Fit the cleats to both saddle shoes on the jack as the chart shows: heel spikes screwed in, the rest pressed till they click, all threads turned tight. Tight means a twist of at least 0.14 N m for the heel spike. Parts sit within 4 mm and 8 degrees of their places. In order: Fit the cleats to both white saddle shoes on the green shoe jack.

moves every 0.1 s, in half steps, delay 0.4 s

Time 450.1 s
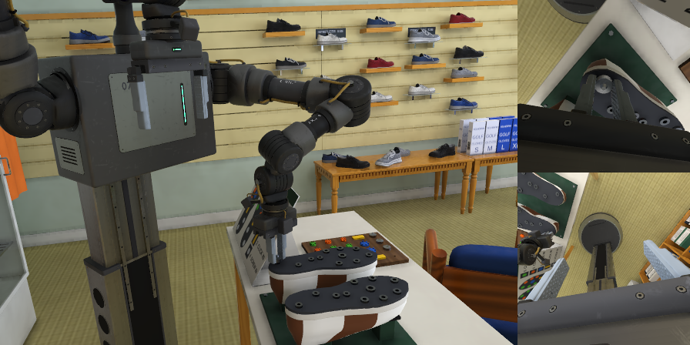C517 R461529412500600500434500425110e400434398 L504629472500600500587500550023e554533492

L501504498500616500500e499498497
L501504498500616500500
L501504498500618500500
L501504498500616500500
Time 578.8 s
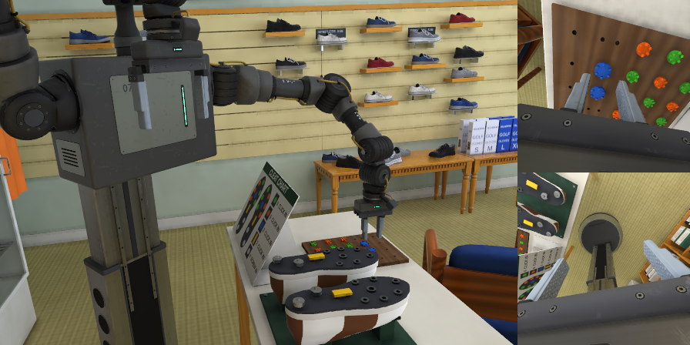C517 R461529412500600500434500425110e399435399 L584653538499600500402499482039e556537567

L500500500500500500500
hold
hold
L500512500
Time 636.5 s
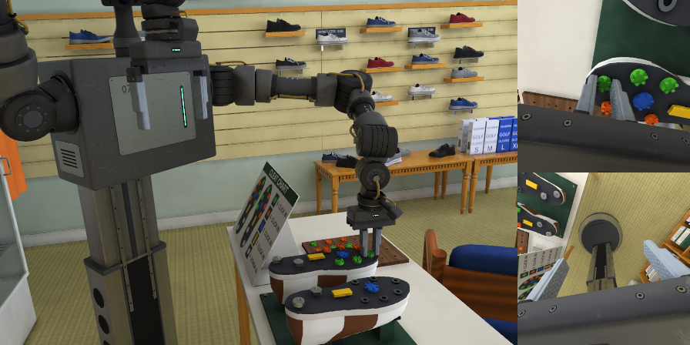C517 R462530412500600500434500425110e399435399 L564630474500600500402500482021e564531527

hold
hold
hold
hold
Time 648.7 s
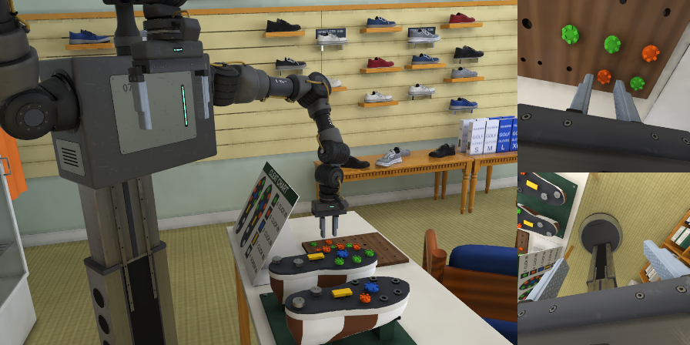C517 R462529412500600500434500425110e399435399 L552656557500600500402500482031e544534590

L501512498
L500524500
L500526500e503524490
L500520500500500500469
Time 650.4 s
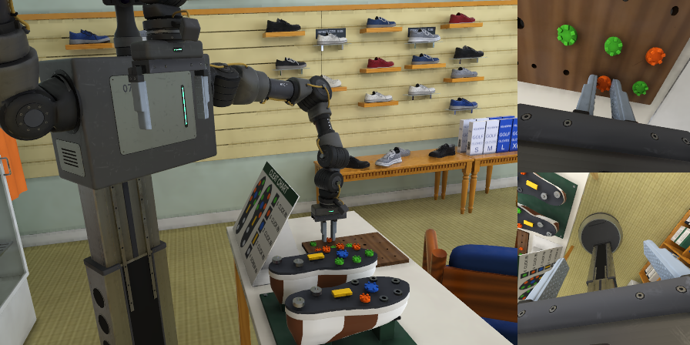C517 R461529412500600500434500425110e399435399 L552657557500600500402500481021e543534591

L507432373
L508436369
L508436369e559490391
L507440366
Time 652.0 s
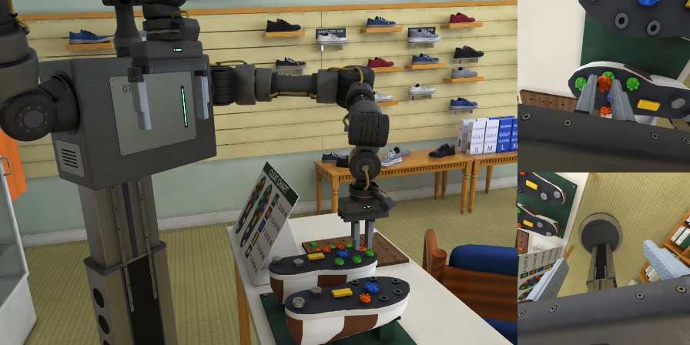C517 R461529412500600500434500425110e399435399 L557621459500600500401500483021e561527510

L504534441
L502532474
L504520493
L502510501
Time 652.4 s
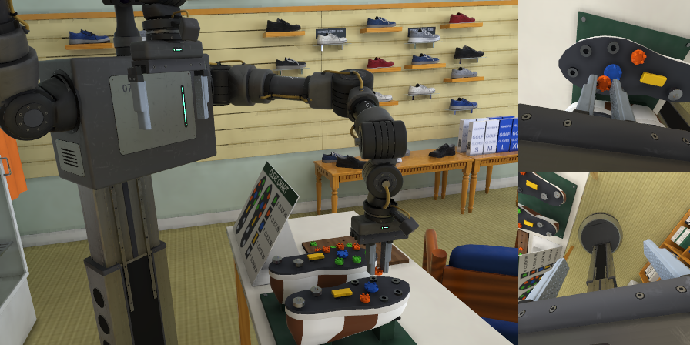C517 R461529412500600500434500425110e399435399 L558622433500600500401500483021e551530486

L501504503
hold
hold
hold
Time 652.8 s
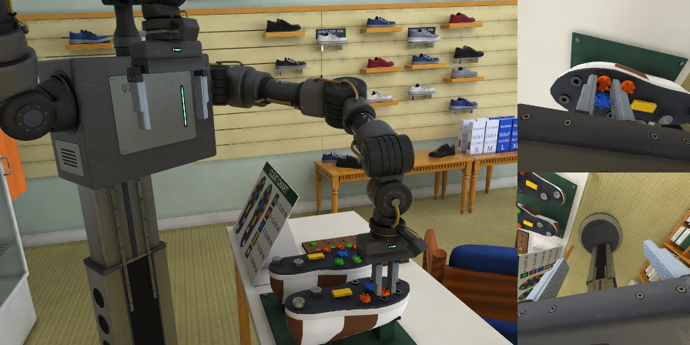C517 R461529412500600500434500425110e399435399 L558627427500600500401500483021e548533482

L499504502
L499508502
L499510502
L500510500
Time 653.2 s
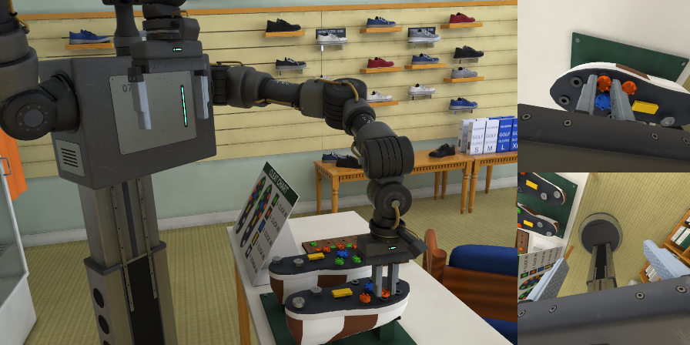C517 R461529412500600500434500425110e399435399 L558627427500600500401500483021e548533482

L500512500
L500514500
L500516500
L500520500
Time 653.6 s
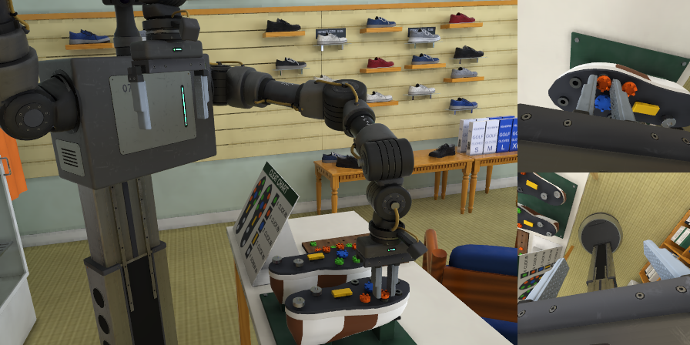C517 R461529412500600500434500425110e399435399 L558629428500600500401500483021e548534482

hold
hold
hold
L499510502
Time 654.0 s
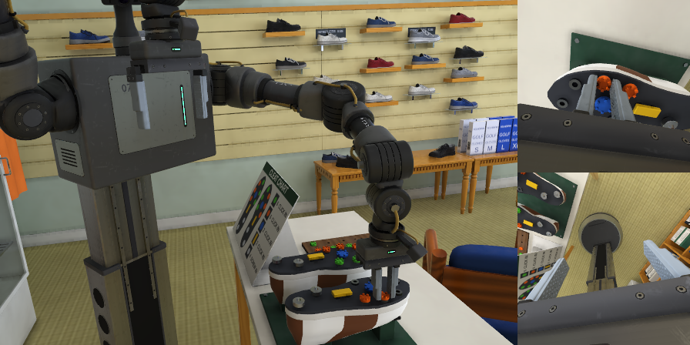C517 R461529412500600500434500425110e399435399 L558630427501600500401501483021e548535481

L499502502499500502510
hold
L499500502
hold
L498494499
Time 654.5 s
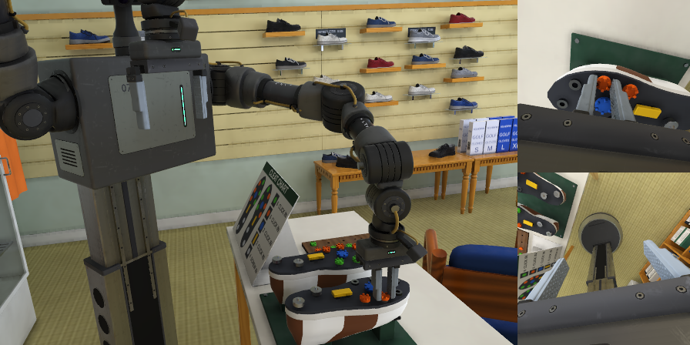C517 R461529412500600500434500425110e399435399 L558630427501600500401501483021e548535482

L499484502
L501472507
L502460530e526466532
L501458559
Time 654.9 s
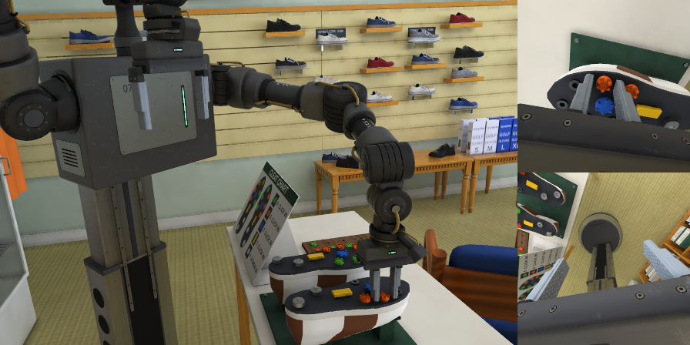C517 R461529412500600500434500425110e399435399 L558630428500600500401500483031e548535482

L499468592
L496486615
L494496628502500501500
L492500629
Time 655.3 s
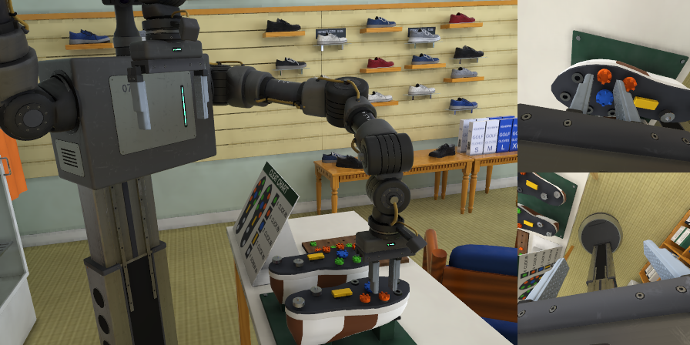C517 R461529411500600500434500425110e399435399 L558624431500600500401500483031e553529489

L490502628502498501500e524494618
L487502629e516492621
L484500627
L482500626
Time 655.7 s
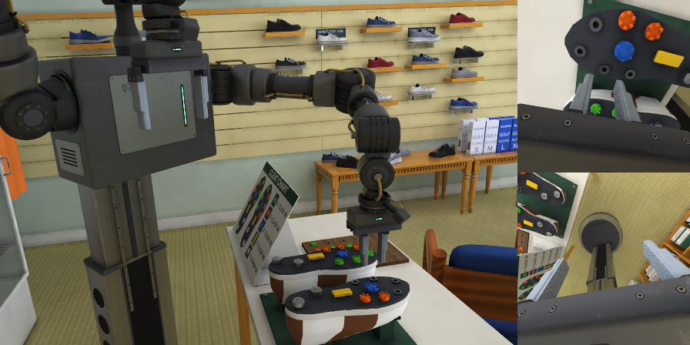C517 R461529412500600500434500425110e399435399 L558620455501600500401501483031e562528513

L481506628
L478512628
L476524623
L475534618
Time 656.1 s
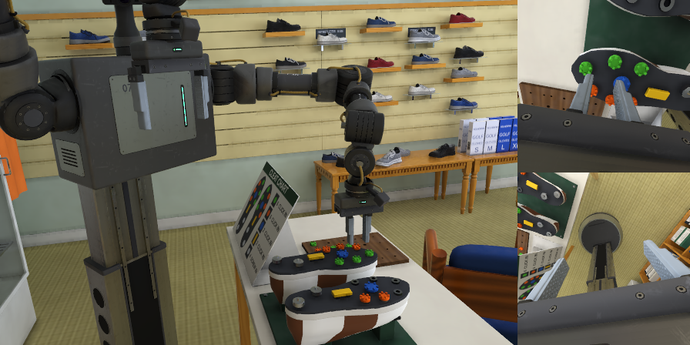C517 R461529412500600500434500425110e399435399 L555621480501600500402501482031e564527538

L472546614499498502500
L471554611e458510598
L470560609e456508588
L471564604e454512580
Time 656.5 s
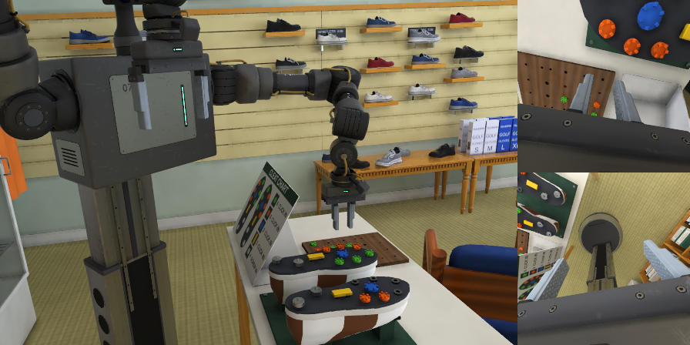C517 R461529412500600500434500425110e399435399 L551624506501600500402501482031e559529562

L472574593
L475582577
L484580548
L494568520
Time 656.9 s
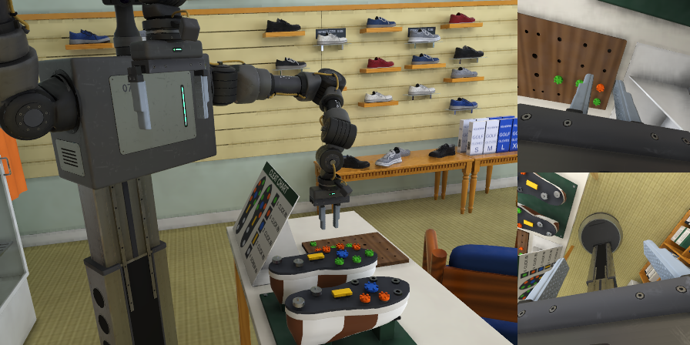C517 R461529412500600500434500425110e399435399 L545636529500600500402500481031e550532581

L498546504
L498524499
L498508499
hold
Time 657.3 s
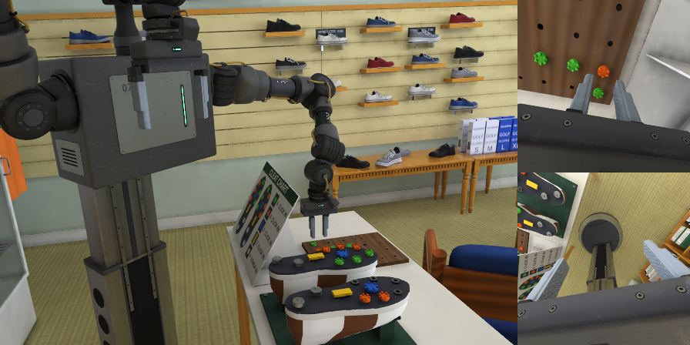C517 R461529412500600500434500425110e399435399 L541652542500600500402500481031e547537584

hold
hold
hold
L501514498
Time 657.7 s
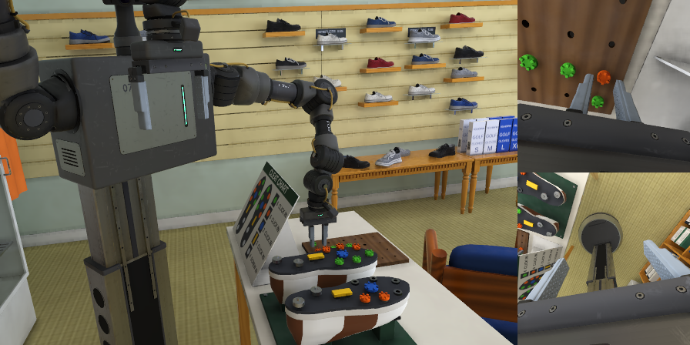C517 R461529412500600500434500425110e399435399 L541657543500600500402500481031e548539583

L500526500
L497526501
L500518500500498500469
L500510500
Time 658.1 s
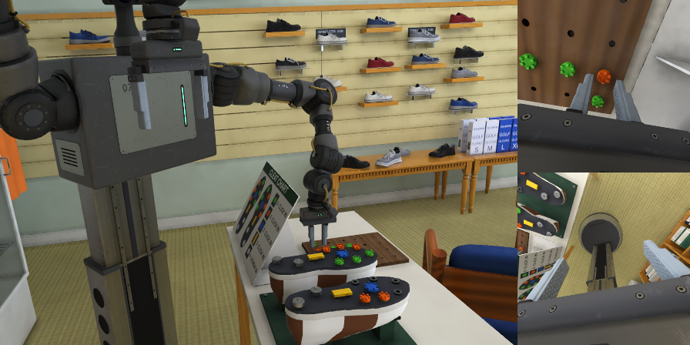C517 R461529412500600500434500425110e399435399 L541657543500600500402500481031e548539583

hold
hold
L500498500
L500486500
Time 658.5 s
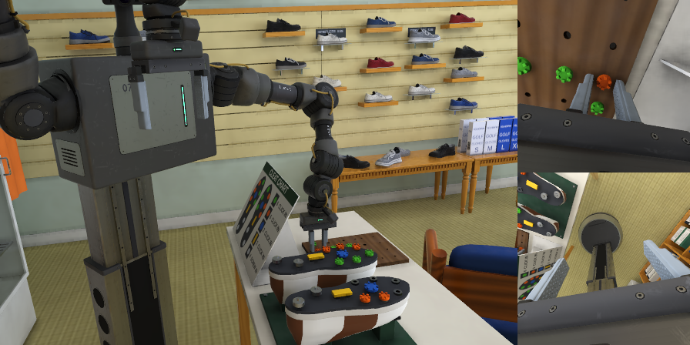C517 R461529412500600500434500425110e399435399 L541661543500600500402500481024e548542581

L501468498
L503444490
L508426477
L516412447502502501500e515466488
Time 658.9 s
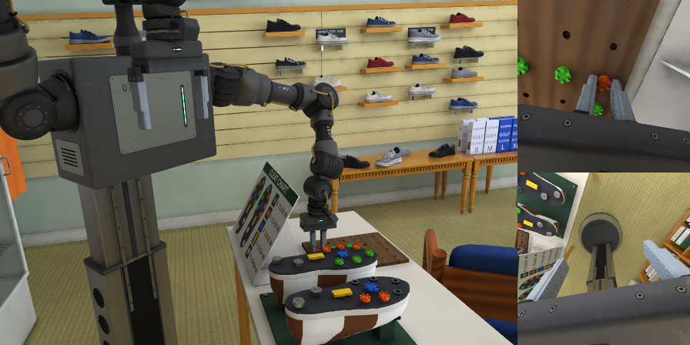C517 R461529412500600500434500425110e399435399 L541661543500600500402500480021e548542581

L526406416e532470460
L533410398e543476430
L536418388e548476412
L537426382
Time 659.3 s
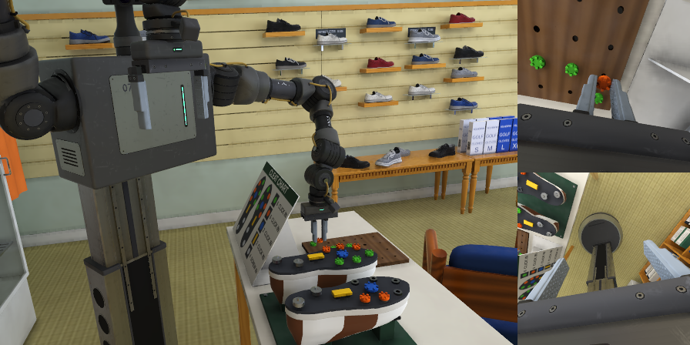C517 R461529412500600500434500425110e399435399 L542647538500600499402500481021e548535584

L536432379501502498500
L535446372
L535460367
L535478363e523488370
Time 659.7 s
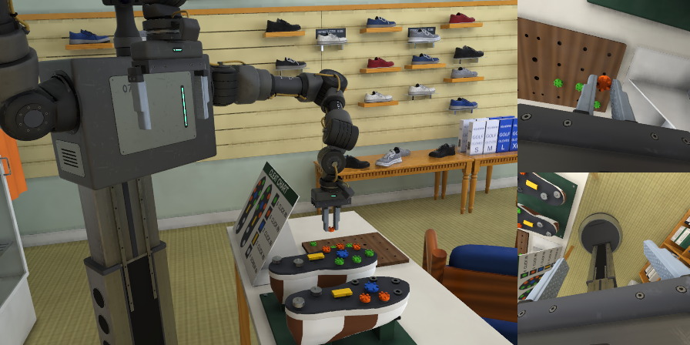C517 R461529412500600500434500425110e399435399 L549629516500600500402499481021e557530568

L535492360e513494367
L533500359e503500364
L530500360e493502366
L530498360e483500365
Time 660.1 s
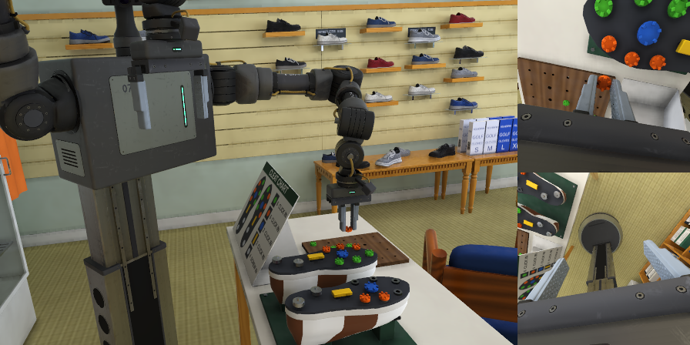C517 R461529412500600500434500425110e399435399 L557621485500600500402500482021e564527543

L527498361498502499500
L525502371
L522510380
L518522410
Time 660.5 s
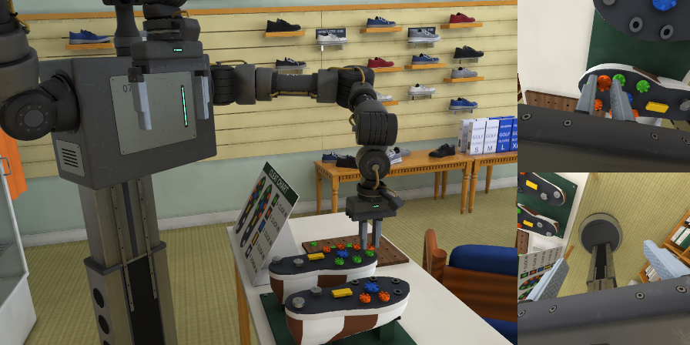C517 R461529412500600500434500425110e399435399 L563621460500600500402500482021e562527515

L511534440
L505532473
L504522493
hold
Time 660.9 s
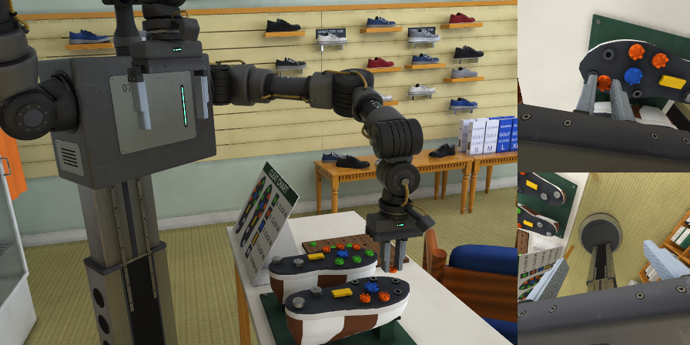C517 R461529412500600500434500425110e399435399 L567622436499600500401499483021e554529490

L501504503
hold
hold
L499504502
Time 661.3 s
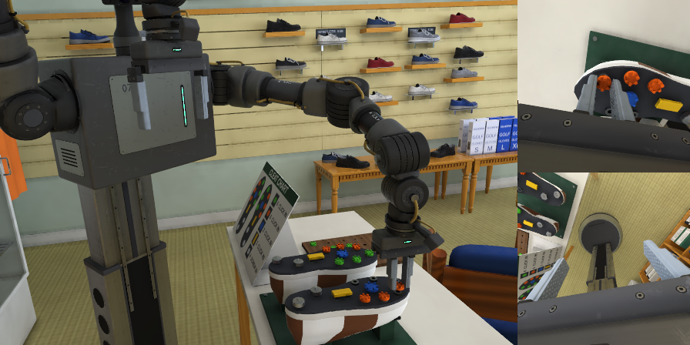C517 R461529412500600500434500425110e399435399 L568627432500600500401500483021e550533485

L498506504
L498510504
L502510501
L502512501
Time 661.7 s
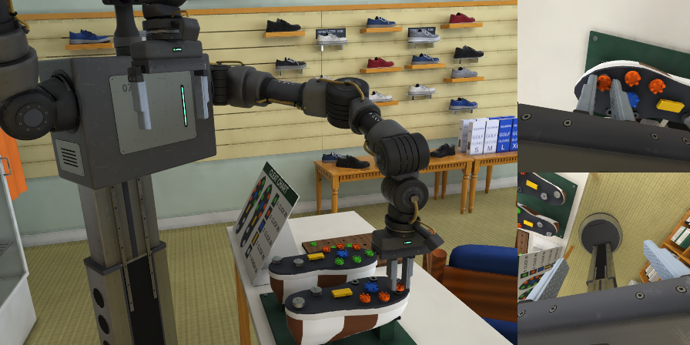C517 R461529412500600500434500425110e399435399 L568628432500600500401500483021e551533485

L500514500
L500518500
L500522500
hold
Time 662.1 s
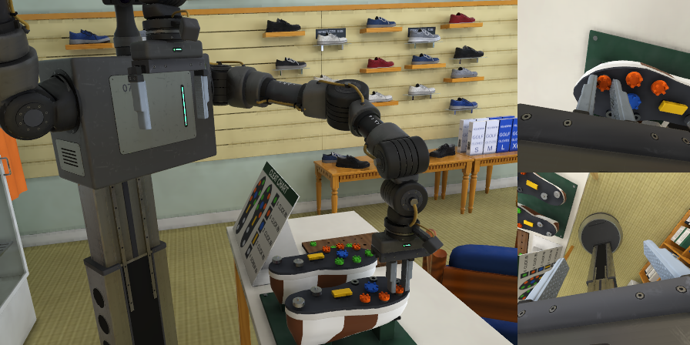C517 R461529412500600500434500425110e399435399 L568629433500600500401500483021e550534485

hold
hold
L500510500
L499502502502500501510
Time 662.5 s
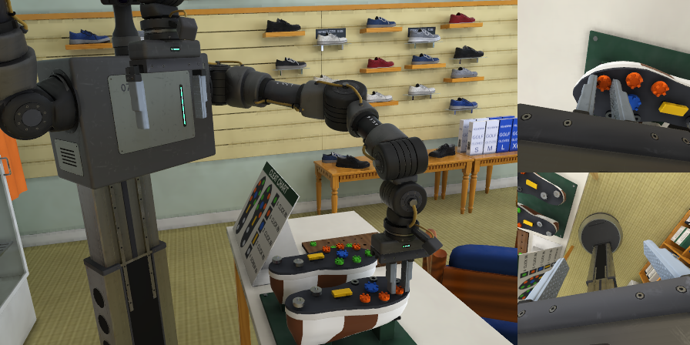C517 R461529412500600500434500425110e399435399 L568630433500600499402500483021e550535485

hold
hold
L498498499
L497494501
L499484502
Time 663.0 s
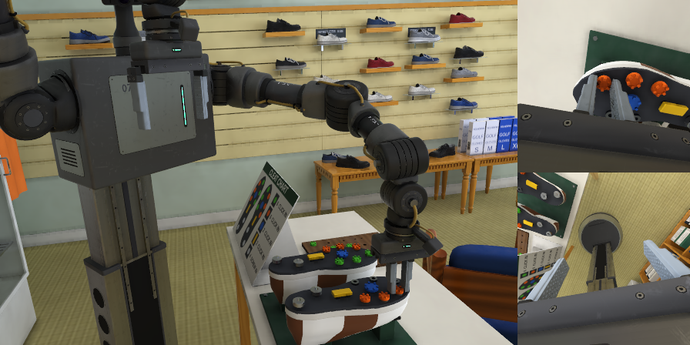C517 R462530412500600500434500425110e399435399 L568630433500600500402500483031e550535485

L501472507
L502460530
L502456562e540458570
L500470599
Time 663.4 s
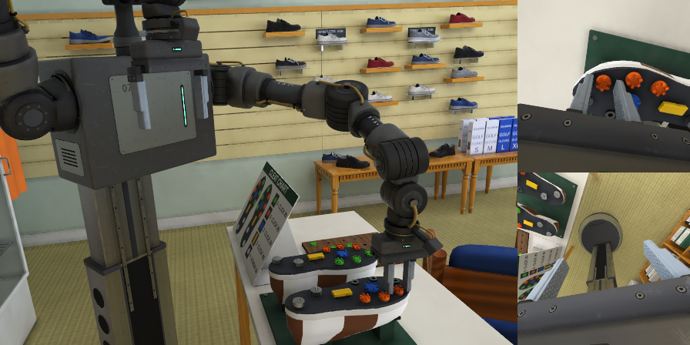C517 R461529412500600500434500425110e399435399 L567629433500600500401500483031e550534485

L501486629
L499498644
L501498645
L499500644
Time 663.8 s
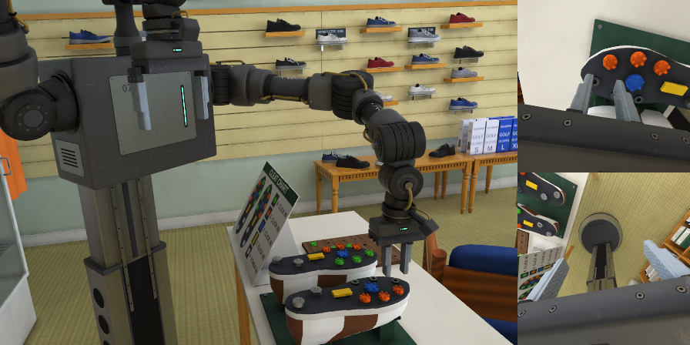C517 R461529411500600500434500425110e399435399 L568621444500600500401500483031e558527499

L499500644
L498502643502498501500e493492639
L499506644e483494636
L499518640e475498631
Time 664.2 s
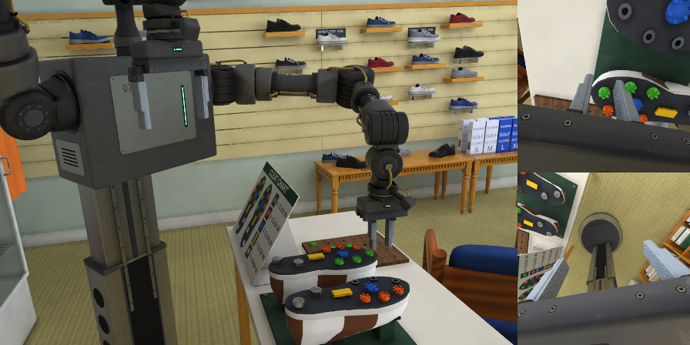C517 R461529412500600500434500425110e399435399 L568621473500600500401500483031e564526528

Re499502502 L500532638e467508620
L500546633e462516608
L500556631500498500500e457516599
L499566628e456516590
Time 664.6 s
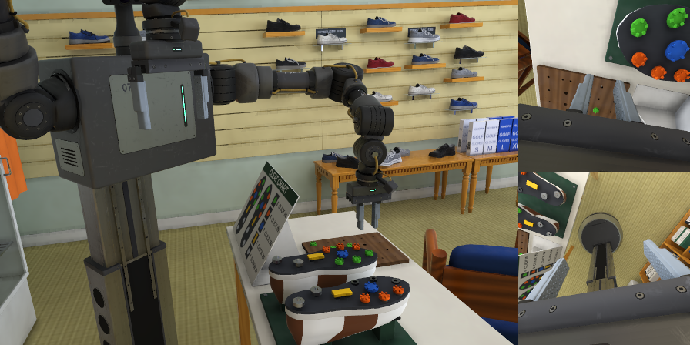C517 R461529412500600500434500425110e399435399 L568622503500600500402500482031e561526556

L500568622
L499576606
L499584585
L501580550
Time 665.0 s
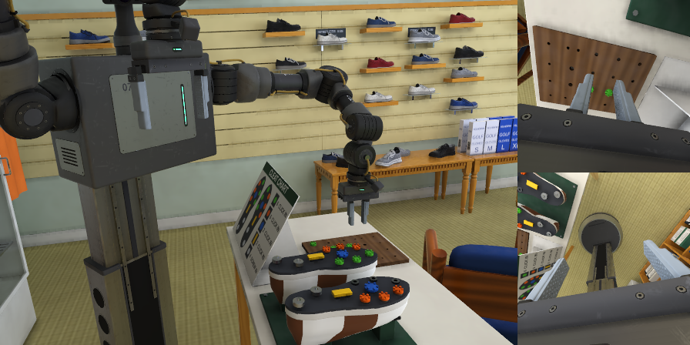C517 R461529412500600500434500425110e399435399 L568633530500600500402500481031e553529577

L501568521
L501546503
L499524497
L498508499
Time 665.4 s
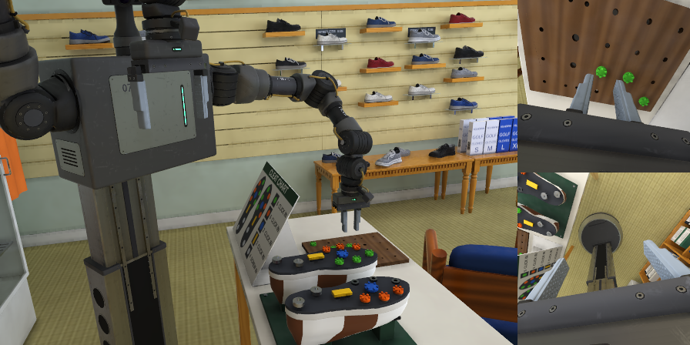C517 R461529412500600500434500425110e399435399 L568650548500600500402500481031e549534583

hold
hold
hold
hold
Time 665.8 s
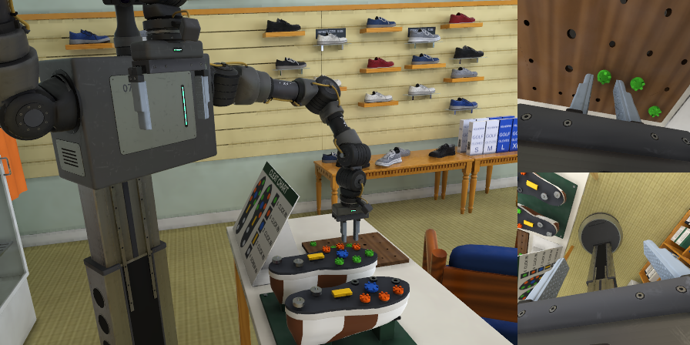C517 R461529412500600500434500425110e399435399 L568656548500600500402500481031e550537580

L501514498
L500526500
L500528500
L500520500500500500469
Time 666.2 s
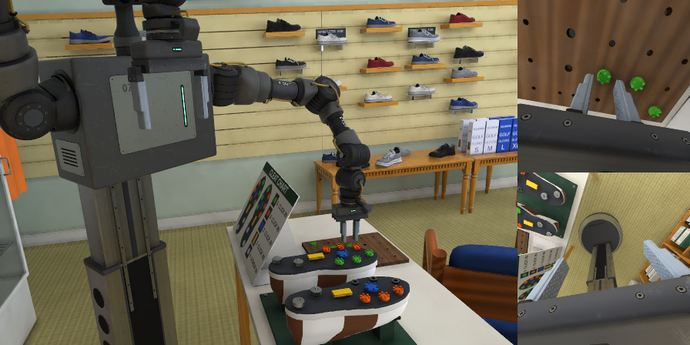C517 R461529412500600500434500425110e399435399 L568656548500600500402500481031e550537581

hold
hold
hold
hold
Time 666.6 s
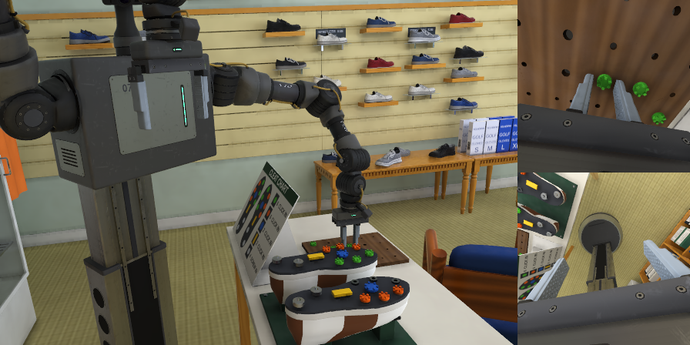C517 R461529412500600500434500425110e399435399 L568661548500600500402500481031e551540578

hold
L500498500
L500486500e500488504
L500468500e499478511
L497444492
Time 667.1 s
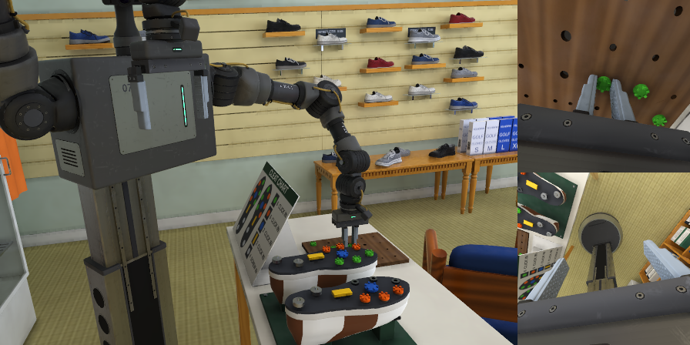C517 R461529412500600500434500425110e399435399 L568662548500600500402500481021e551540578

L494426477
L489416447
L483414419
L480420399
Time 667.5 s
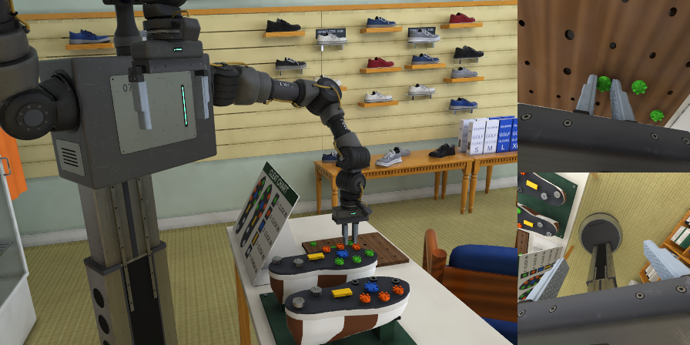C517 R461529412500600500434500425110e399435399 L568656547500600500402500481021e550536580

L479426390e534478443
L478432387501502503500
L479434385
L475442383
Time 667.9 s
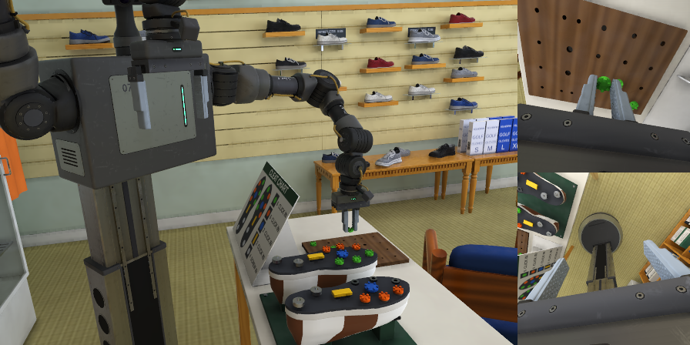C517 R461529412500600500434500425110e399435399 L565638533501600500402501481021e551531579

L475452379
L475468374500502500500
L474484372e525492371
L475494370
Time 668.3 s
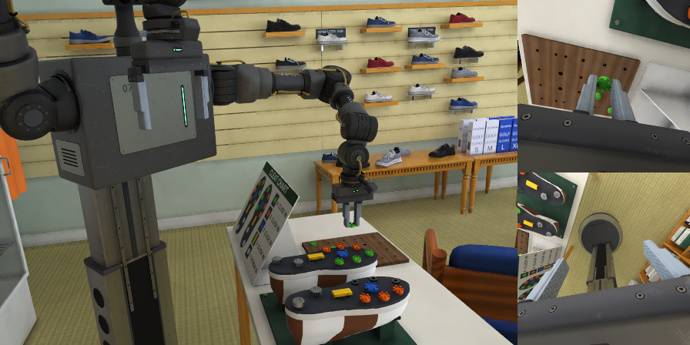C517 R461529412500600500434500425110e399435399 L561625510500600500402500482021e559527563

L474498372
L473498371
L473500373
L474502376
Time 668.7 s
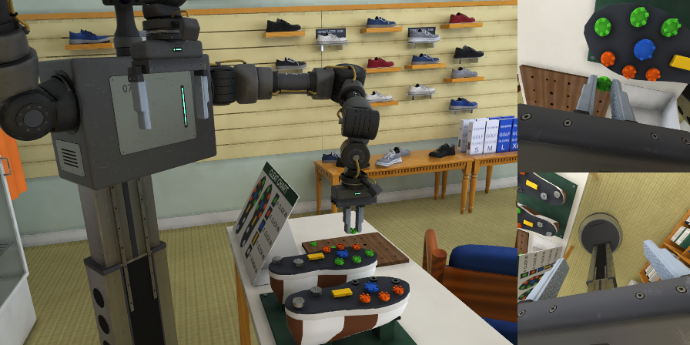C517 R461529412500600500434500425110e399435399 L556621484500600500402500483021e564526538

L475508383e472506384
L480522408
L488534440
L495532475
